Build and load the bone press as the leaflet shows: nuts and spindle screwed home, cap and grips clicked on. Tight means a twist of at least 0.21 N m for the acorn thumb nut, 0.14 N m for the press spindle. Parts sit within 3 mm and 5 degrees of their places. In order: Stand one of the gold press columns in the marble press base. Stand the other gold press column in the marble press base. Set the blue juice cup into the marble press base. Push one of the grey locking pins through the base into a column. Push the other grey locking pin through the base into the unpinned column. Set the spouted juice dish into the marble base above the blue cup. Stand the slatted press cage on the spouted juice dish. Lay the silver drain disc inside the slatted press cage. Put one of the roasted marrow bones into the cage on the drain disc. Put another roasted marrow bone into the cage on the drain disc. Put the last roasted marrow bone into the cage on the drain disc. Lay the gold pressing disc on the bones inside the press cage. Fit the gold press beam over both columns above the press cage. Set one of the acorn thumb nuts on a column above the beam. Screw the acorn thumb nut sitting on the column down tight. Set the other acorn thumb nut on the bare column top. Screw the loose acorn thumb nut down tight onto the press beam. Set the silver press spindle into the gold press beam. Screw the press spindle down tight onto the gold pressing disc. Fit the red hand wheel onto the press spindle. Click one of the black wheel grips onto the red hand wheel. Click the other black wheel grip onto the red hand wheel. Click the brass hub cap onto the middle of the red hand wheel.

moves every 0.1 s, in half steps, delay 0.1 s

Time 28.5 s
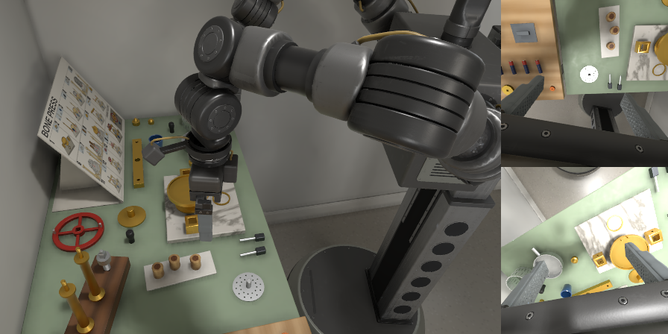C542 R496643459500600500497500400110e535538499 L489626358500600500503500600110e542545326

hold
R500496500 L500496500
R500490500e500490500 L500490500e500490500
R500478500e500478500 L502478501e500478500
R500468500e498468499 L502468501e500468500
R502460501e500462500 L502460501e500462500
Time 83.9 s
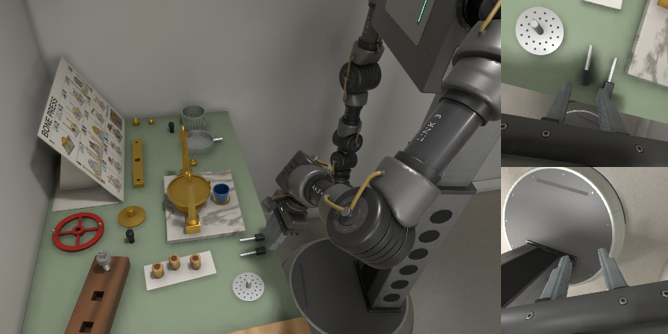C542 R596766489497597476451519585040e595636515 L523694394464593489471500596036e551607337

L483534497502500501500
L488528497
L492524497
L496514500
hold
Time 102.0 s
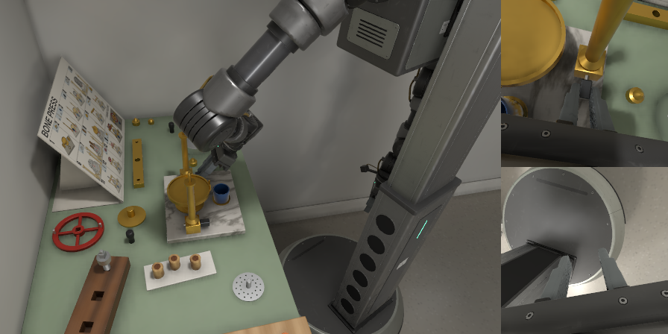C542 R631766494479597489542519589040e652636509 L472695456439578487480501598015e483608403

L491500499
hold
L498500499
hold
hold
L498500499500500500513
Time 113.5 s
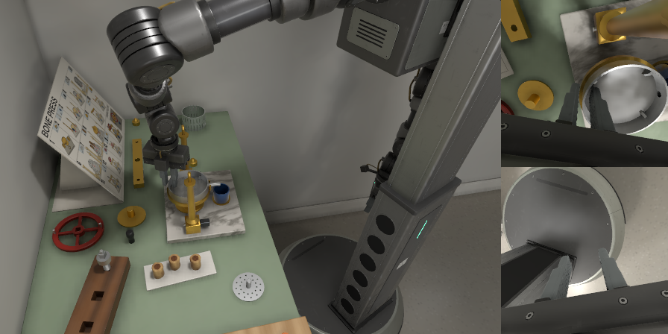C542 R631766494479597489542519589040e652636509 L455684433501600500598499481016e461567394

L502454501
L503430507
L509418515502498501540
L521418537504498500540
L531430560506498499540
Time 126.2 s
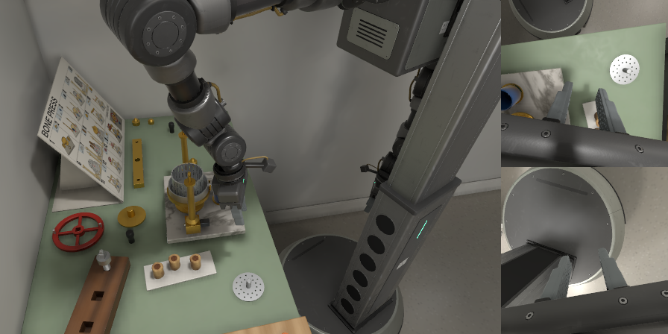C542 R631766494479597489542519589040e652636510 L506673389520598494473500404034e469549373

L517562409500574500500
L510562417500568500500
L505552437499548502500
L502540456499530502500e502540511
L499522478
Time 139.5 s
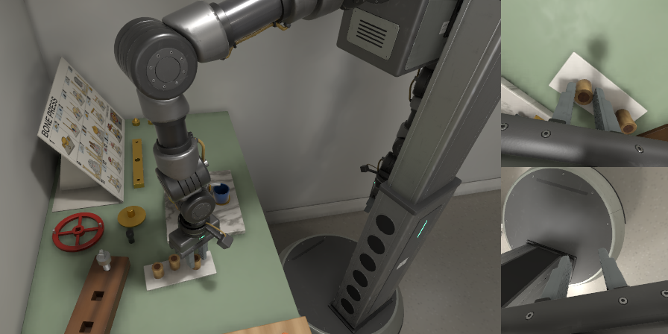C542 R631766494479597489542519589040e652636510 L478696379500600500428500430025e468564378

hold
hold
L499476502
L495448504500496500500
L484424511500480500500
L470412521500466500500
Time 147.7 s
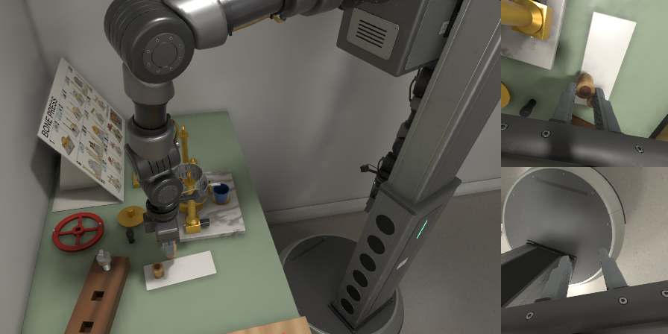C542 R631766494479597489542519589040e652636510 L460683385499600500535501406025e468551375

L472422570500464500500
L478428576501464498500
L486432581501464498500
L496440585500464500500
L505450593498464499500
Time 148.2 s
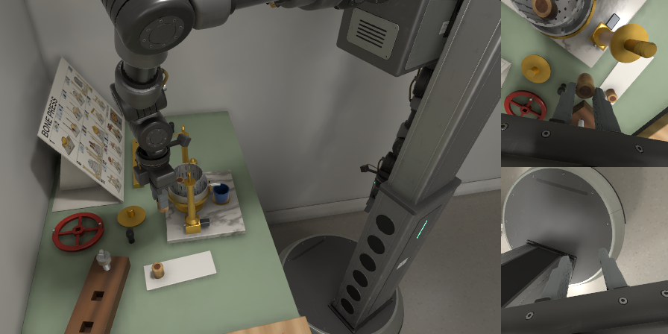C542 R631766494479597489542519589040e652636510 L455664405499600500564501423025e469542373

L519462597498464499500
L532476599500466500500
L544492592500466500500
L552506583501468498500
L547516560501476498500
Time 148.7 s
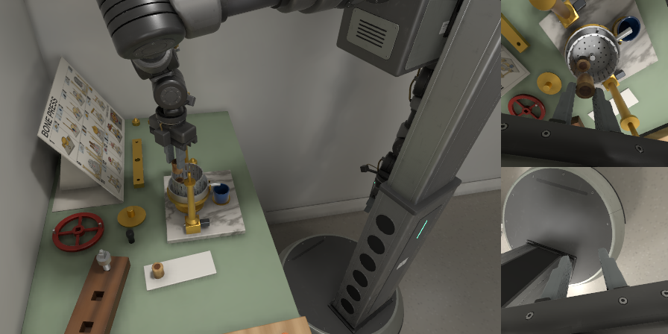C542 R631766494479597489542519589040e652636510 L464659430499600500585501447025e464551381

L535518539500486500500
L519512519500494500500
hold
hold
L501500498
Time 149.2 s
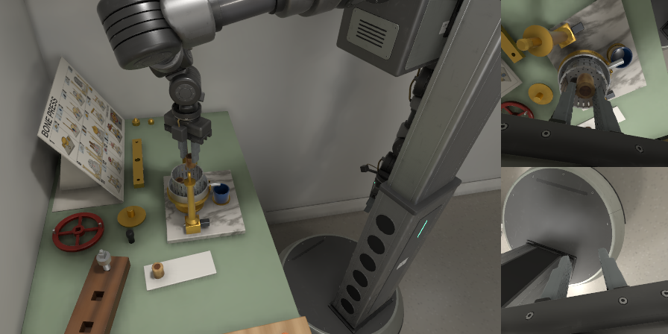C542 R631766494479597489542519589040e652636510 L469661435499600500588501453025e462556386

L500502500
L501514503
L501528503
L500538500
L500540500
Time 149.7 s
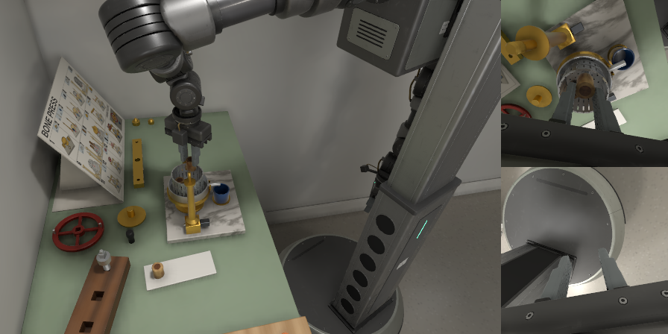C542 R631766494479597489542519589040e652636510 L469667435500600500588500453025e462559387

L500538500
L500538500
L500536500500500500500
L502532501
L502520501
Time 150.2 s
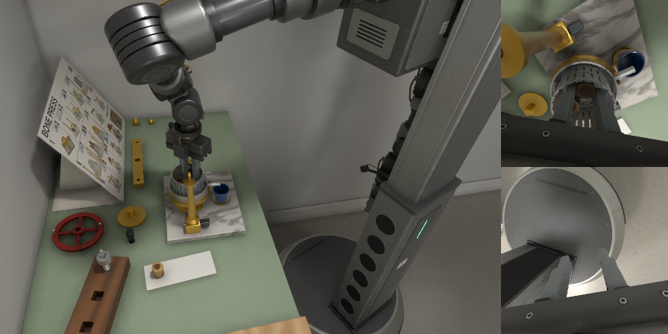C542 R631766494479597489542519589040e652636510 L469677435500600500588500453025e462565390

hold
hold
hold
L500500500500500500510
L500500500500500500505
hold
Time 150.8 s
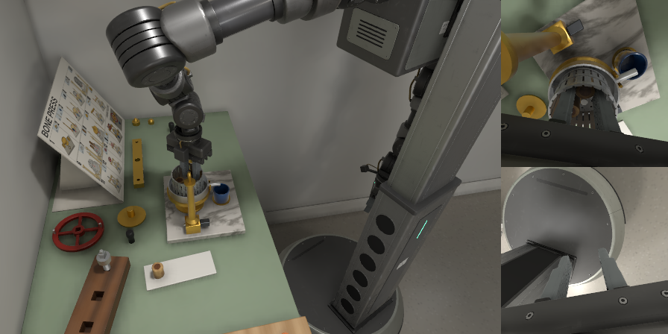C542 R631766494479597489542519589040e652636510 L469677435500600500588500453026e462565390

hold
hold
hold
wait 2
L500478500
L500454500
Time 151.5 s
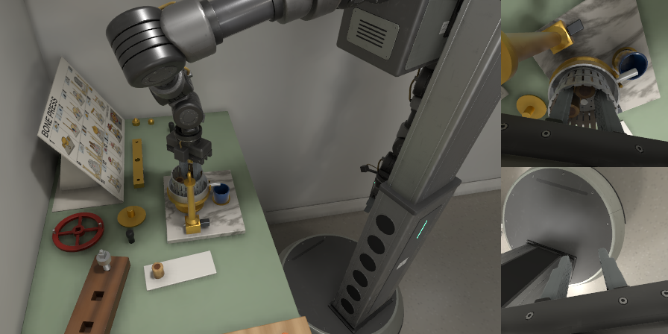C542 R631766494479597489542519589040e652636510 L469676435500600500588500453030e462564390

L498438499
L493438493499500497514
L468458468499502497500
L445482441500504500500
L437502420500504500500
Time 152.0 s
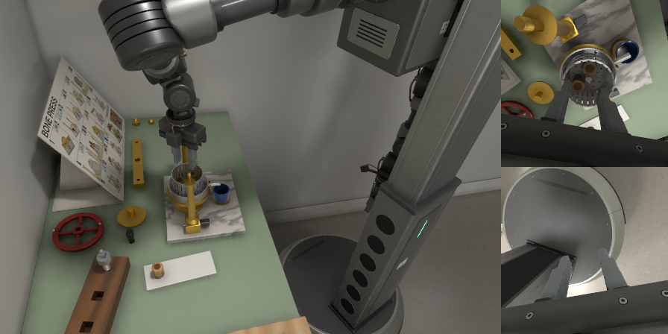C542 R631766494479597489542519589040e652636510 L463664429500600500587500451044e463553383

L442512409500506500500
L453518402500506500500
L466522400500506500500
L479526399500506500500
L490530396500506500500
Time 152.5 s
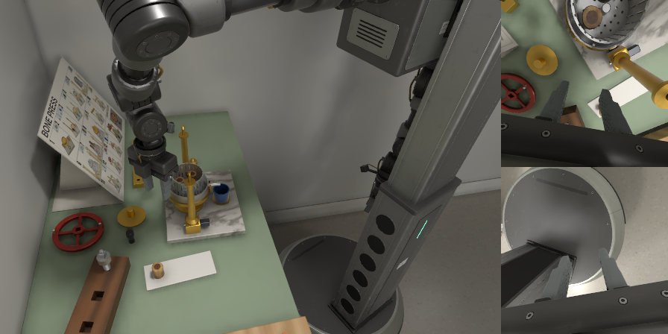C542 R631766494479597489542519589040e652636510 L452669403501600500585499447044e467546375

L501534397501506503500
L512538403501506503500
L521546411500504500500
L526554422500504500500
L521552447500504500500
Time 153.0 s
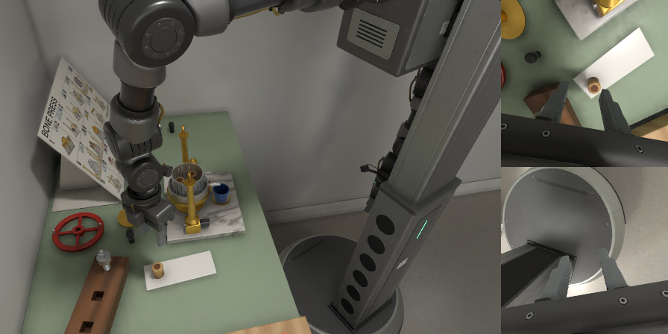C542 R631766494479597489542519589040e652636510 L455681378501600500582499443044e468549374

L513544473
L506524490
hold
L502500501
hold
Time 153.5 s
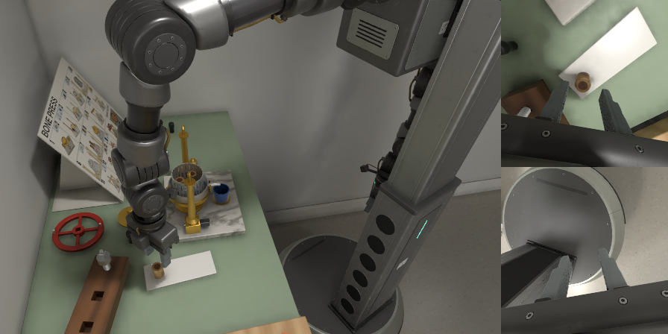C542 R631766494479597489542519589040e652636510 L457687374501600500581499442044e468555375

L500502500
L499518502
L499534502499502502500
L499540502e498536518
Re500500500 L500536500e498536518
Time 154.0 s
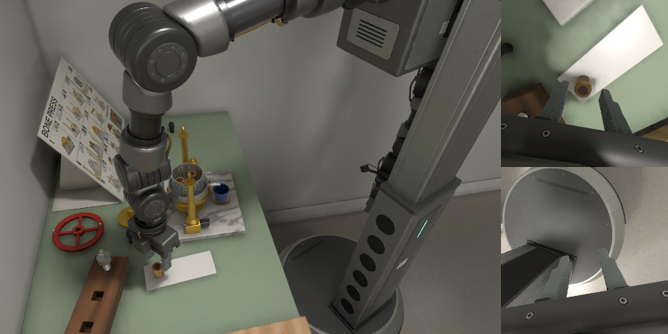C542 R631766494479597489542519589040e652636509 L457693374500600499581500441044e468561377

L499522502502500501500
hold
hold
L502498501500500500460
L500500500500500500460
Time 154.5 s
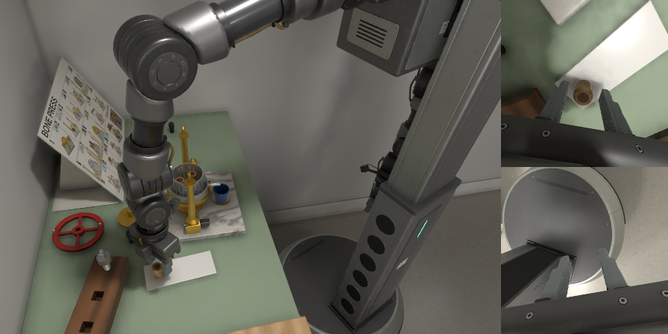C542 R631766494479597489542519589040e652636510 L457695375500600500581500441044e468564378

L500500500500500500460
L500500500500500500461
hold
hold
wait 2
L498478503
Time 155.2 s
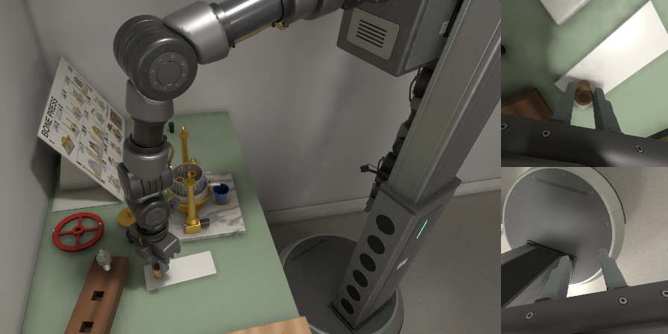C542 R631766494479597489542519589040e652636510 L457695375500600500581500441025e468564378

L495454511500494500500
L487434527500476500500
L483424549500456500500
L481422564500446500500
L483424572501442498500
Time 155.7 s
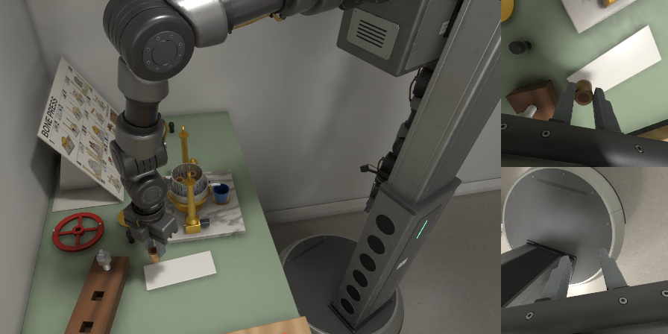C542 R631766494479597489542519589040e652636510 L454681382499600500592501461025e468548374

L490428576501440498500
L498432582500440500500
L509440586500440500500
L521448591501442498500
L534460592501442498500
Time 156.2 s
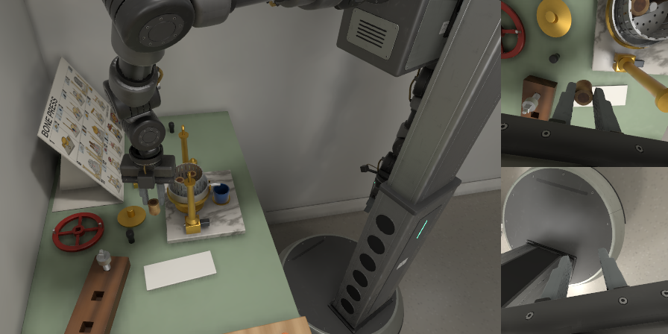C542 R631766494479597489542519589040e652636510 L453664401499600500600501510025e469541373

L546476588498442499500
L559494582498442499500
L563506573501446498500
L555516551502460501500
L540520530500476500500
